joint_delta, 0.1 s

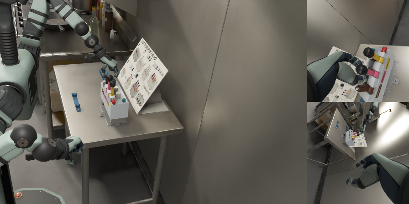R joints 129 104 90 112 83 -42 -139, 341 -383 1118, 34 16 -93, 30 91 27, 28, tips 13 11 104, 13 67 106, 5 37 62, -8 34 55. L joints 169 26 9 131 18 -2 -23, 450 225 1086, -1 1 -100, -98 18 1, 33, tips 13 -16 105, 20 -62 105, 6 -62 106, -9 -34 55. Torso joints 764. Base. Camera 434 -1265 1954, 14 82 -56, 99 -10 10

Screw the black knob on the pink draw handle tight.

R500500500500500500500501t500500500i500499500m500500499r500500500 L479364564511613514868499t500500500i500500500m500500500r500500499 B500500500
